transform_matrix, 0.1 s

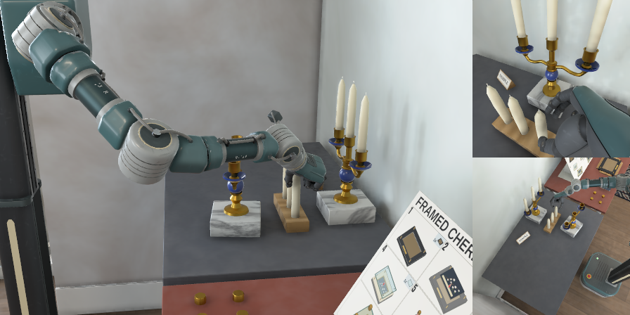R 631 -72 135, -12 56 -82, 98 19 -2, 39, tips 15 20 125, 24 73 125, 6 74 125, -10 40 66, -22 39 59. Base. Camera 341 -1331 671, 9 93 -34, 99 -10 -1
matrix: -0.145 0.982 -0.124 0.631 0.805 0.190 0.562 -0.072 0.575 -0.019 -0.818 0.135; gripper: 0.039; thumb: 0.015 0.020 0.125; index: 0.024 0.073 0.125; middle: 0.006 0.074 0.125; ring: -0.010 0.040 0.066; little: -0.022 0.039 0.059
base: 0.000 0.000 0.000

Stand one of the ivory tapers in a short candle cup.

matrix: -0.145 0.982 -0.123 0.629 0.806 0.189 0.561 -0.061 0.574 -0.018 -0.819 0.118; thumb: 0.015 0.019 0.125; index: 0.025 0.073 0.125; ring: -0.010 0.041 0.066; little: -0.021 0.039 0.059
